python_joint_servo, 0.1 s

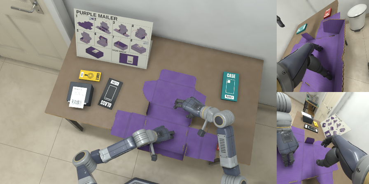R joints 26 65 -49 68 84 -76 -36, 593 -58 963, 2 27 -96, 42 87 25, 57, tips 15 11 125, 23 83 125, 6 83 125, -10 40 66, -21 39 60. L joints 32 43 -76 96 45 -68 -4, 461 1 798, 0 1 -100, -57 82 1, 96, tips 15 12 123, 23 -106 124, 6 -106 126, -10 -40 66, -22 -39 60. Torso joints 521. Base. Camera 212 52 2279, 30 9 -95, 26 -97 -1
right.servo_j([0.453, 1.131, -0.849, 1.191, 1.463, -1.320, -0.636])
right.gripper.move(0.057)
right.move_thumb(0.015, 0.011, 0.125)
right.move_index(0.023, 0.083, 0.125)
right.move_middle(0.006, 0.083, 0.125)
right.move_ring(-0.010, 0.040, 0.066)
right.move_little(-0.021, 0.039, 0.060)
left.servo_j([0.561, 0.749, -1.321, 1.679, 0.781, -1.184, -0.065])
left.gripper.move(0.096)
left.move_thumb(0.015, 0.012, 0.123)
left.move_index(0.023, -0.106, 0.124)
left.move_middle(0.006, -0.106, 0.126)
left.move_ring(-0.010, -0.040, 0.066)
left.move_little(-0.022, -0.039, 0.060)
torso.move(0.521)
base.move(0.000, 0.000, 0.000)

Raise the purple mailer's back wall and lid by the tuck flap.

right.servo_j([0.469, 1.158, -0.852, 1.231, 1.419, -1.327, -0.473])
right.gripper.move(0.058)
right.move_thumb(0.015, 0.010, 0.125)
left.servo_j([0.537, 0.761, -1.322, 1.643, 0.790, -1.205, -0.061])
left.move_index(0.023, -0.106, 0.125)
left.move_middle(0.005, -0.107, 0.127)
left.move_little(-0.021, -0.039, 0.060)
